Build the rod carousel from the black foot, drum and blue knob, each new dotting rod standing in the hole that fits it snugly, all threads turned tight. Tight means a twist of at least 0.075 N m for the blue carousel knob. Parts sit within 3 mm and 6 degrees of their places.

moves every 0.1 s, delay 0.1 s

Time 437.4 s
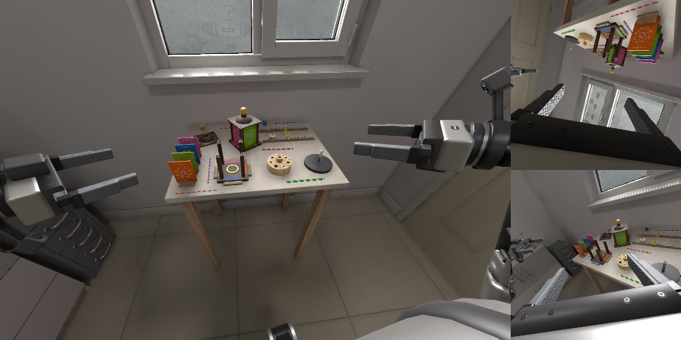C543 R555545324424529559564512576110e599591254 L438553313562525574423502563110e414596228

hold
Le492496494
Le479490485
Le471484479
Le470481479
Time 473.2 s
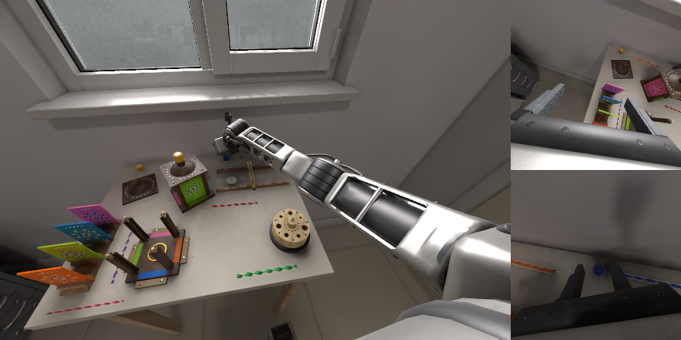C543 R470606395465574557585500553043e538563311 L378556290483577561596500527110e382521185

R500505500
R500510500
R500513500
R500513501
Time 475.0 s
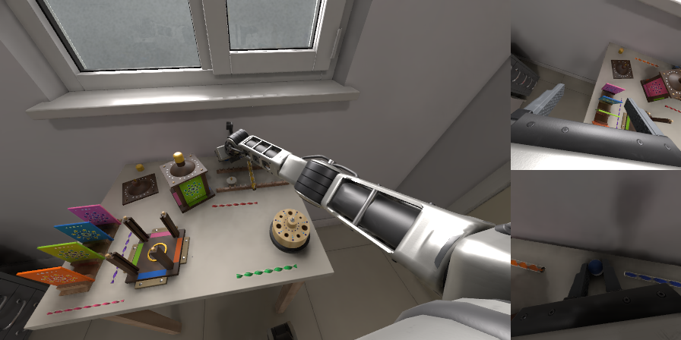C543 R470615396464574557585500553024e535564310 L378556290483577561596500527110e382521185

R503483494500497500500
R509479487500494500500
R513479479500491500500
R518482469500487500500
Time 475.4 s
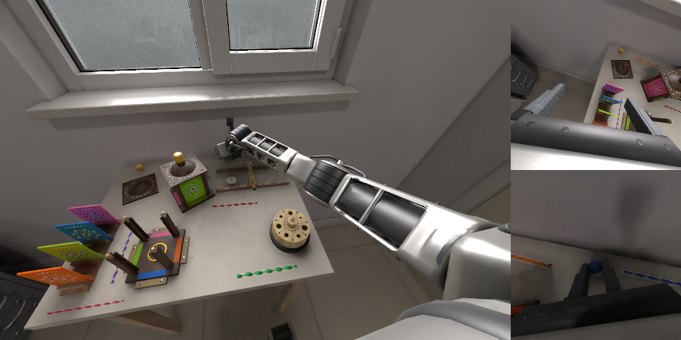C543 R472608392461574555581500558024e547567311 L378556290483577561596500527110e382521185

R522484462500483500500
R524486457499481500500
R525487456499480500500
R526487455499480500500
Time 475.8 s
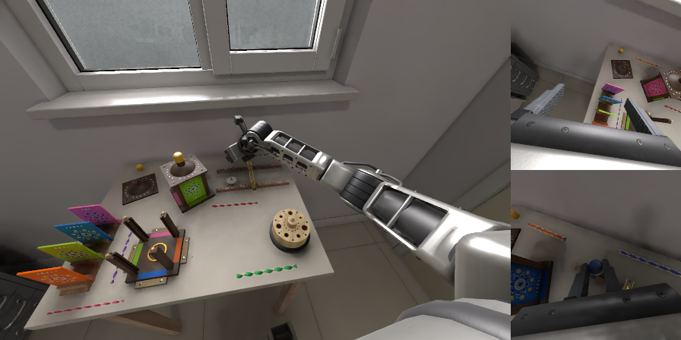C543 R483600373448574542562500578024e569570308 L378556290483577562596500527110e382521185

R526487455499480500500
R526487455499480500500
R526487455499480500500
R527487455500480500500
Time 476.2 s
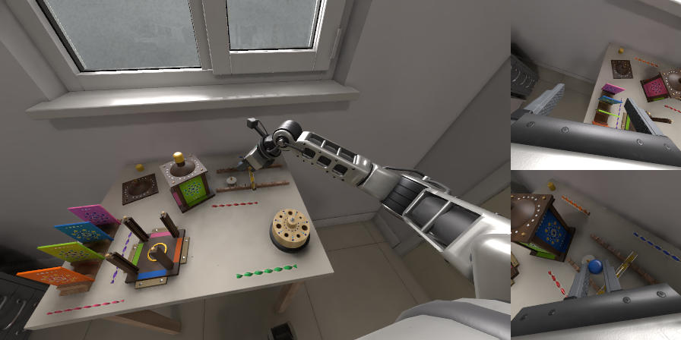C543 R493595356439574528541500591024e588568302 L378556290483577561596500527110e382521185

R527488455500480500500
R529489455499480501500
R530491455499480501500
R531493456499480500500
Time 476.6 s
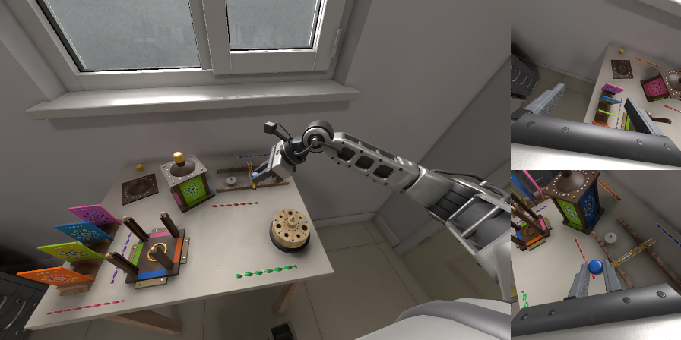C543 R505590337434574509513500599024e604562294 L378556290483577561596500527110e382521185

R532495457499480500500
R532497459500481500500
R531499462500482500500
R526503469500485500500
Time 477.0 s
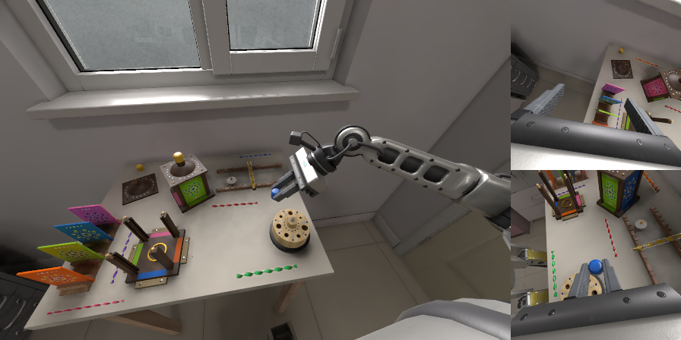C543 R518589319434575491486500599024e616553283 L378556290483577561596500527110e382521185

R519506476499488500500
R511508486499493500500
R506508493500497500500
R503506498500499500500
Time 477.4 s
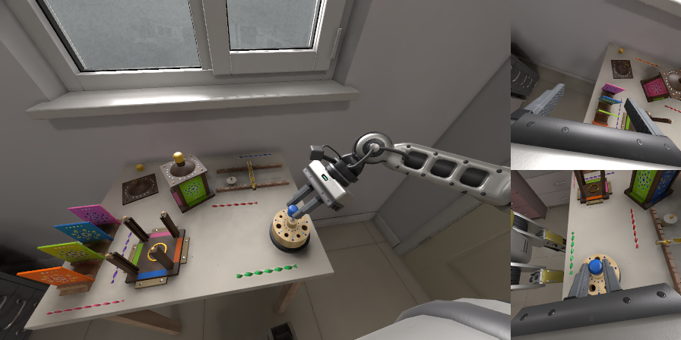C543 R525591310436574481471500596024e620549279 L378556290483577561596500527110e382521185

hold
hold
hold
R499501500
R499503500
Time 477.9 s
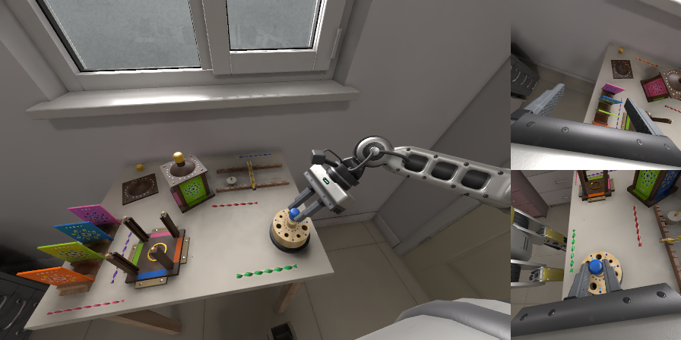C543 R526592310436574480471500596024e620549279 L378556290483577561596500527110e382521185

R500505500
R500506500
R500506500
R500505500
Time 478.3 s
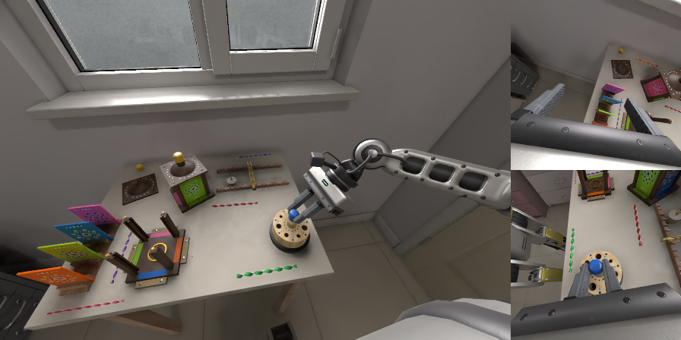C543 R526594310436574480471500596024e619550279 L378556290483577561596500527110e382521185

R500506500
R500507500
hold
hold
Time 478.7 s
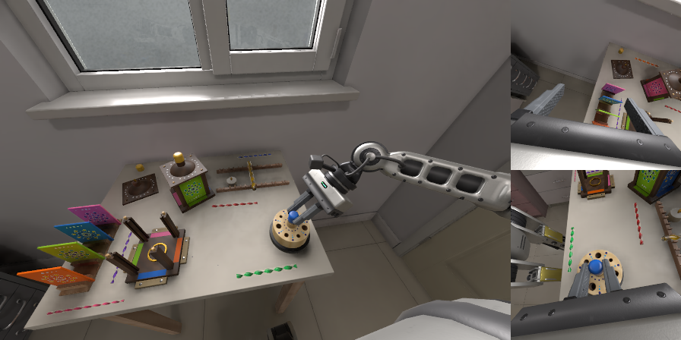C543 R526596310436574480471500596024e619551279 L378556290483577561596500527110e382521185

hold
hold
R500500500
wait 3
R500500500500500500510
hold
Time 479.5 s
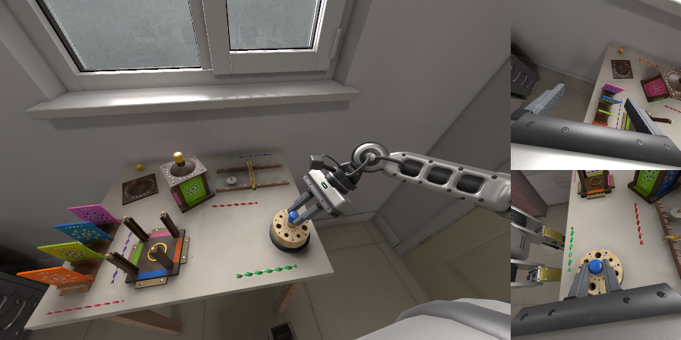C543 R526596310436574480471500596030e620550278 L378556290483577561596500527110e382521185

hold
hold
R500500500500500498500
R499501500502500495500
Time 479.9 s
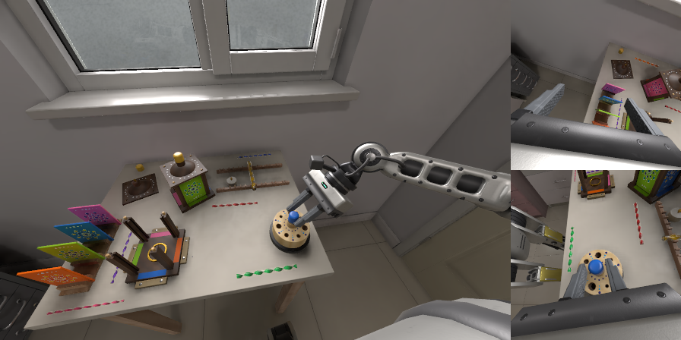C543 R526596310437575480471500596034e619551279 L378556290483577561596500527110e382521185

R499501500503500491500
R499501499503500488500
R500501499504500486500
R501501500505500484500
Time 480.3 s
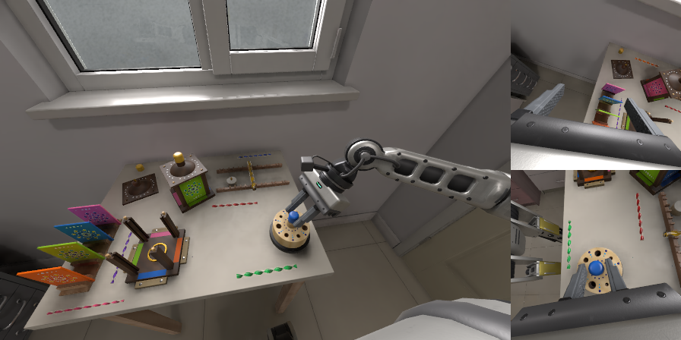C543 R526596309450585484471500596034e616553283 L378556290483577561596500527110e382521185

R501501501505500483500
R500501500505500483500
R500501500505500484500
R501501500505500484500
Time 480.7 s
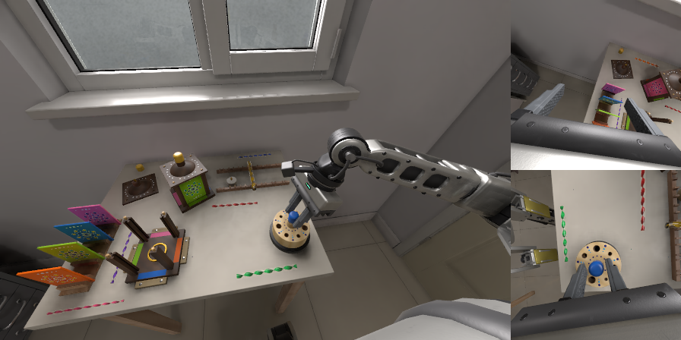C543 R526597310472596491471500596034e608557291 L378556290483577561596500527110e382521185

R501502501505500484500
R501501501505500485500
R501501500504500487500
R501501500503500490500e484499513
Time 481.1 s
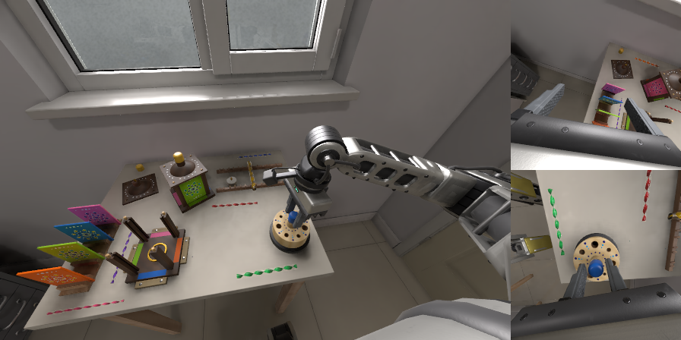C543 R526597310495600499471500596034e599560299 L378556290483577561596500527110e382521185

R500501500501500493500
R500500500
R500500500500500499500
hold
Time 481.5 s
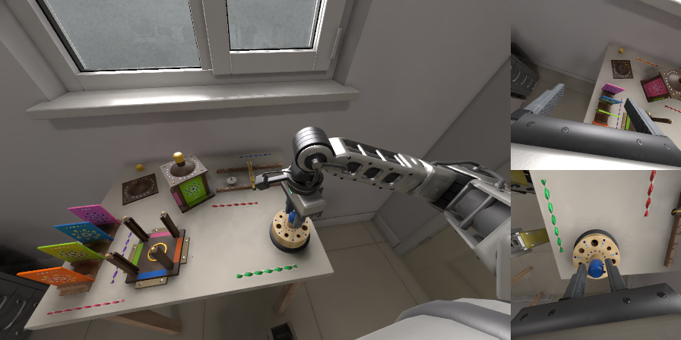C543 R526597310500600499471501596034e596559302 L378556290483577561596500527110e382521185

hold
R500500500500479500500e504486504
R500500499500459500500
R500500500500451500500
